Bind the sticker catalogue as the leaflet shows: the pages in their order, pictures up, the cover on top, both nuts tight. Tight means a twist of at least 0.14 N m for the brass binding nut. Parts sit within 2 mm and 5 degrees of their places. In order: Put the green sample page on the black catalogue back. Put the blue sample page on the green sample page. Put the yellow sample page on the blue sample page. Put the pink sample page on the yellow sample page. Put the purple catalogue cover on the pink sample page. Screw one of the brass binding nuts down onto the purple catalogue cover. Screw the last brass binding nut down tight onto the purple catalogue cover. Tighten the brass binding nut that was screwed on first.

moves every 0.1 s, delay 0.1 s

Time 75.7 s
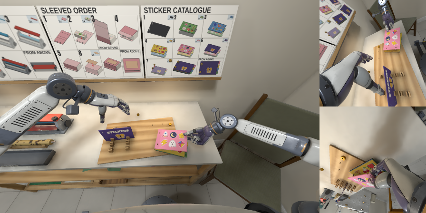C546 R537633324401516501516598493000t515541624i524553626m507554625r490543556l478542551e632577265 L449597328500600500411500455096t515512623i521394624m504394625r487393622l472396602e371578268 E497545

R500504499499502501500
R500507499498503503500
R501508498498504503500
R501506499499503502500
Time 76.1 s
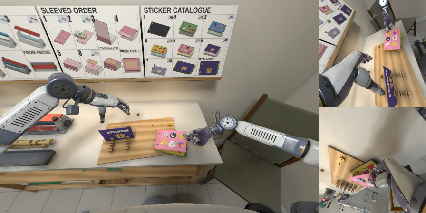C546 R537635324401514503514599491000t515541624i524553626m507554625r490543556l478542551e632578264 L449597328500600500411500455096t515512623i521394624m504394625r487393622l472396602e371578268 E497545

R501504499499502501500
hold
R500500500
hold
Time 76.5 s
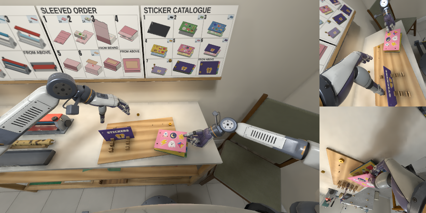C546 R537636324401513506512599489000t515541624i524553626m507554625r490543556l478542551e632578264 L449597328500600500411500455096t515512623i521394624m504394625r487393622l472396602e371578268 E497545

hold
R500502500e500498502
R500505499
R500506500
R500506499
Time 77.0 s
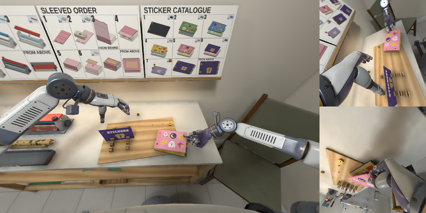C546 R537637324401513506512599489000t515541624i524553626m507554625r490543556l478542551e632578264 L449597328500600500411500455096t515512623i521394624m504394625r487393622l472396602e371578268 E497545

R499504499
hold
R500501499
R501501499
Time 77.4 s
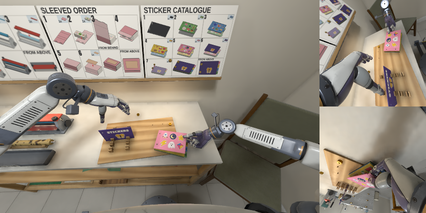C546 R537639323401513506512599489000t515541624i524553626m507554625r490543556l478542551e632578264 L449597328500600500411500455096t515512623i521394624m504394625r487393622l472396602e371577268 E497545

R502501499
R502501501
R501502502
R499503502
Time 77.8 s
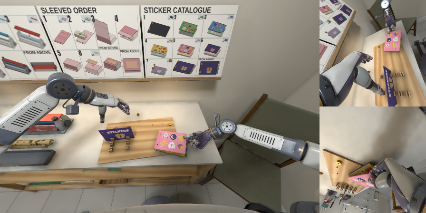C546 R537640323401513506512599489000t515541624i524553626m507554625r490543556l478542551e632578264 L449597328500600500411500455096t515512623i521394624m504394625r487393622l472396602e371578268 E497545

R499505501
R499506499
R499506499
hold
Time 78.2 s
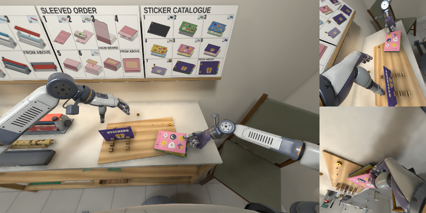C546 R537641324401513506512599489000t515540624i524552626m507553624r490543556l478542551e632579265 L449597329500600500411500455096t515512623i521394624m504394625r487393622l472396602e371578268 E497545

hold
hold
hold
hold
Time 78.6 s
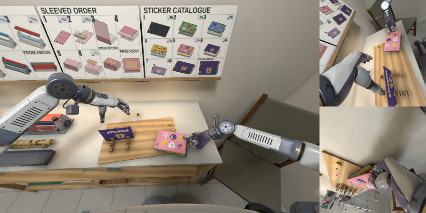C546 R537642324401513506513599489000t515540624i524552626m507553624r490543556l478542551e632579265 L449597329500600500411500455096t515512623i521394624m504394625r487393622l472396602e370578268 E497545

hold
hold
hold
hold
hold
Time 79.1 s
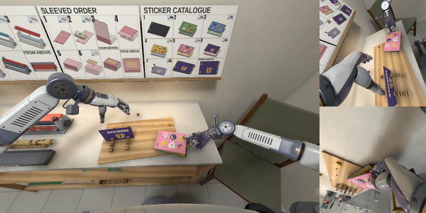C546 R537642324401513506513599489000t515540624i524552626m507553624r490543556l478542551e632579265 L449597329500600500411500455096t515512623i521394624m504394625r487393622l472396602e370578268 E497545

hold
hold
Rt505523491i498490496
hold
hold
